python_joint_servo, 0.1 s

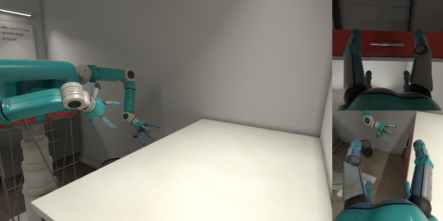R joints 71 16 -47 66 -69 69 -106, 481 106 967, -28 82 -50, 79 -10 -60, 126, tips 0 -73 123, 73 0 123, 0 73 123, -73 0 123. L joints 34 90 -103 109 118 56 -68, 369 530 741, 91 5 -41, -33 67 -66, 126, tips 0 73 124, 73 0 124, 0 -73 123, -73 0 123. Torso joints 396. Base. Camera 1189 -435 1177, -58 79 -21, 81 59 2
right.servo_j([1.241, 0.288, -0.816, 1.144, -1.211, 1.203, -1.859])
right.gripper.move(0.126)
right.move_thumb(0.000, -0.073, 0.123)
right.move_index(0.073, 0.000, 0.123)
right.move_middle(0.000, 0.073, 0.123)
right.move_ring(-0.073, 0.000, 0.123)
left.servo_j([0.591, 1.567, -1.794, 1.903, 2.064, 0.979, -1.188])
left.gripper.move(0.126)
left.move_thumb(0.000, 0.073, 0.124)
left.move_index(0.073, 0.000, 0.124)
left.move_middle(0.000, -0.073, 0.123)
left.move_ring(-0.073, 0.000, 0.123)
torso.move(0.396)
base.move(0.000, 0.000, 0.000)

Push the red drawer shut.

finish()
